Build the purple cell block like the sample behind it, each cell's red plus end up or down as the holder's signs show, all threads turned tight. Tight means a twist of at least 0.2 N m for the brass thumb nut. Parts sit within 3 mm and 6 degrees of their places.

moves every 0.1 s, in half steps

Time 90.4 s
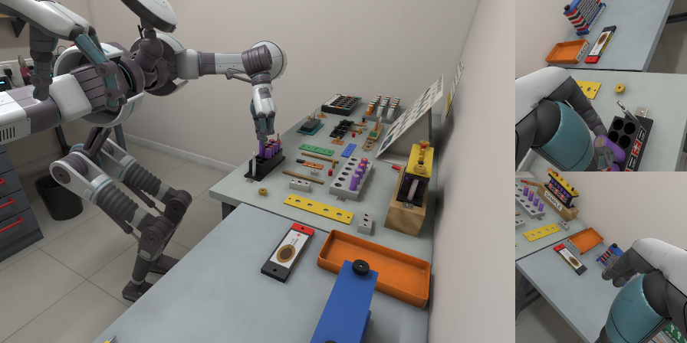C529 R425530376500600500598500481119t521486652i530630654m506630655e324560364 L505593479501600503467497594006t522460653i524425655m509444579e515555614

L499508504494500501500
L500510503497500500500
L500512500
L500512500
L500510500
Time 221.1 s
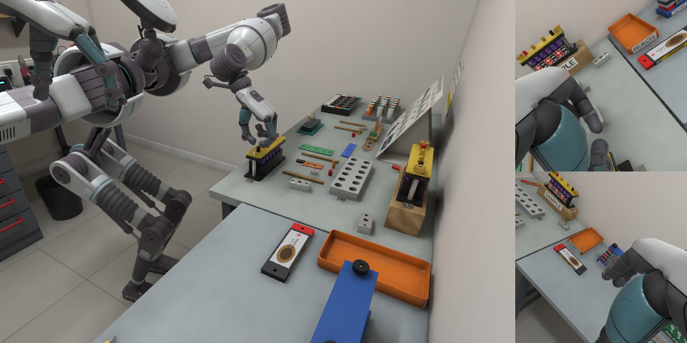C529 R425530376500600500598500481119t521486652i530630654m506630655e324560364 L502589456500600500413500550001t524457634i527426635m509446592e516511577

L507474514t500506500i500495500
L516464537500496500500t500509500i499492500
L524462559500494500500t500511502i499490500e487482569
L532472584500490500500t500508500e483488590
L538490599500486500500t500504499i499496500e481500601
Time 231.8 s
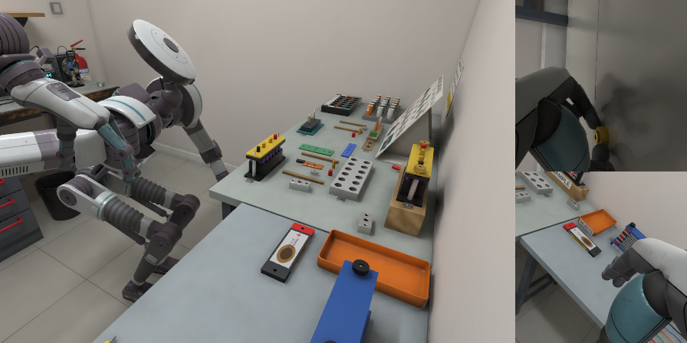C529 R425565376500600500598500481119t521486652i530630654m506630655e307577383 L495820651472571565408500460010t524463633i526420636m509446592e435684641

Lt500505500i500502499
Lt501502498i501506497m500500498
Lt501496496i502510495m500501496
L497502497t501492496i502510495
L498496499t501491497i502510496m500500496
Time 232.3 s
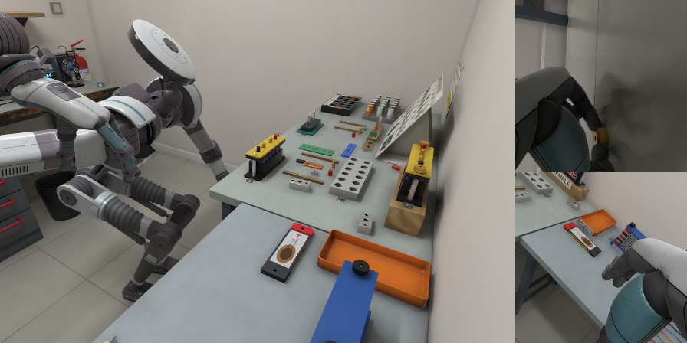C529 R425565376500600500598500481119t521486652i530630654m506630655e307577383 L495820650472571565408500460008t524464632i527424634m509447589e435684641

L500486500t501492498i501508498m500500496e505490512
L499470502t500496499i500505499m500500496e502480525
L499454502t500497499i500503499m500500496e498472534
L499442502t500496499m500500496e494466542
L500436500t501495498i501505498m500500496e495462543
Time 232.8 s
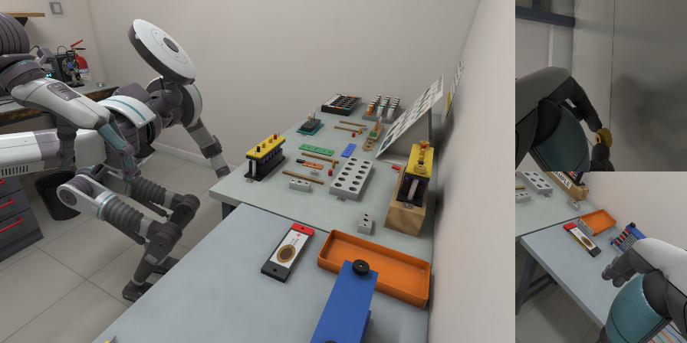C529 R425565376500600500598500481119t521486652i530630654m506630655e307577383 L495810650472571565408500460008t524464633i527425635m509446583e434678649

L500450500t501494497i501506498m500499497e499470533
L500468500t501493496i501507497e499482520
L499486502t501491496i502508496m500498499e501494508
Li502509496m500498499
Lm500499499
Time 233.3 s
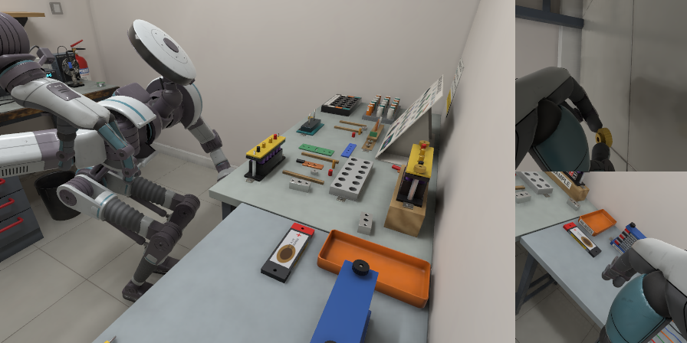C529 R425565376500600500598500481119t521486652i530630654m506630655e307577383 L495803650472571565408500460009t525463633i527424635m509444579e434673654

hold
hold
R499492502e496492502 L503492500e482502493
R497478500e493478502 L504478498e462500487
R494464501500500497500e490462502 L503464500e453490482
R497454500e491452498 L501454498501500498500e451480480
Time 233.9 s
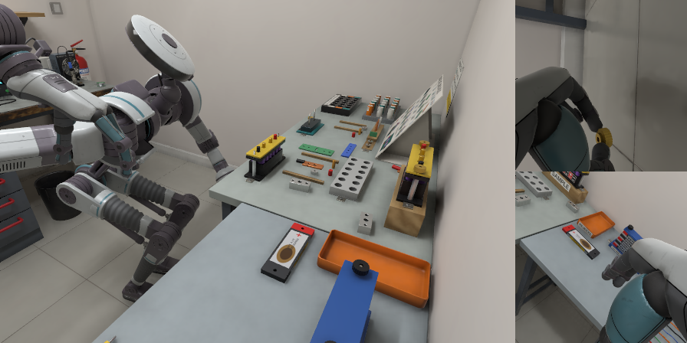C529 R425561376501600500598499481119t521486652i530630654m506630655e306572383 L496798650471571564409500460009t525463633i527425635m509444579e427672652

R497446500e495444493 L503444500t501492497i501507497e452474483
R500450500e497444495 L501450498t501493497i501506497e459472484
R500456500e495448496 L500456500t500495498i500505498e467472483
R501460498e495452496 L500460500t500497498i500503498e471472481
R501458498e495450496 L501458498e471472481
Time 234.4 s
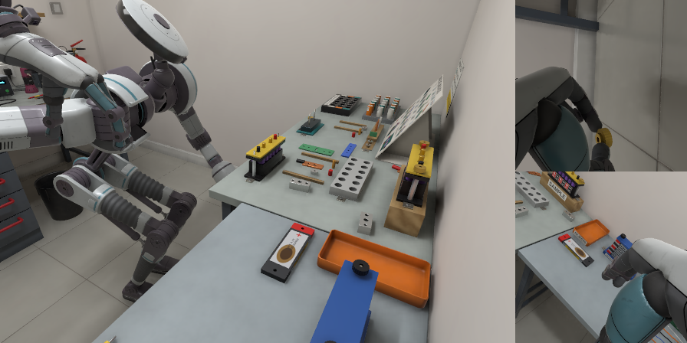C529 R424547376501600500598499481119t521486652i530630654m506630655e305558382 L496785650472571565409500460009t525463633i527425635m509444579e417665648

R500458500e495450496 L500458500e473472483
R500460500e494452498 L497462500e476472482
R502462501e494452498 L497462500e474474481
R503464500e494452498 L500462500e473476480
R501464498e496454499 L498464499e474478478
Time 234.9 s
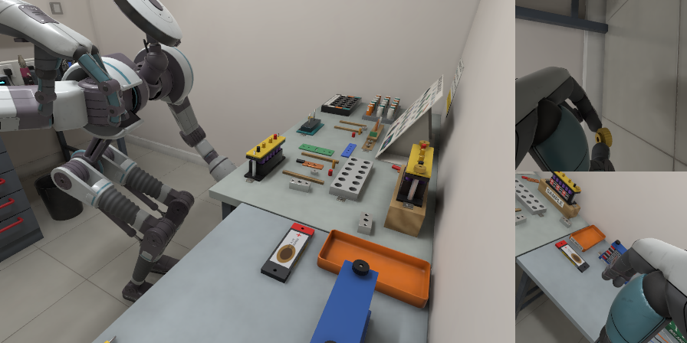C529 R425537376501600500598499481119t521486652i530630654m506630655e303545381 L496774650472571565409500460009t525463633i527424635m509444579e410657643

R501464498e496454499 L497464500e471480476
R503470500500500500500e494454501 L497470500e472482469
R503482500e493462502 L494484501e473492464
Re495480503 Le477502471
R500500500500500500500 L497500500
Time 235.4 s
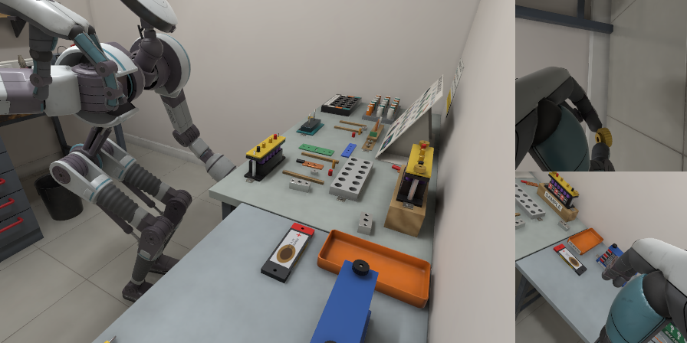C529 R425530376501600500598499481119t521486652i530630654m506630655e302535381 L495768650471571565409500460009t525463633i527424635m509444579e403654635

hold
hold
hold
Le505496507
L501500498e524484525
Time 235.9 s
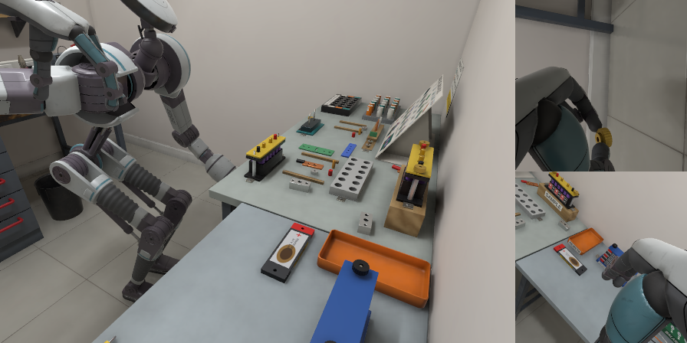C529 R425530376501600500598499481119t521486652i530630654m506630655e302535382 L495768650472571565408501460009t525463633i527424635m509444579e403654635

Le541474539
Le546470541
Lt501495498i501505499e549470538
Lt501494498i501506498e549468535
L500498500t501493497i501507497e550470531
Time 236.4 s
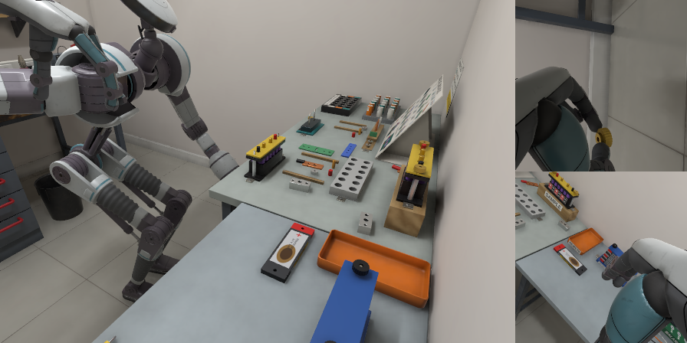C529 R425530376501600500598499481119t521486652i530630654m506630655e302535382 L495768650472570565408501460009t525463633i527424635m509444579e415647645

Lt500492496i501508496e551470527
Lt501490496i502509496e551470524
Le552472519
L500500500t501488496i502511496e550472515
Le549474512
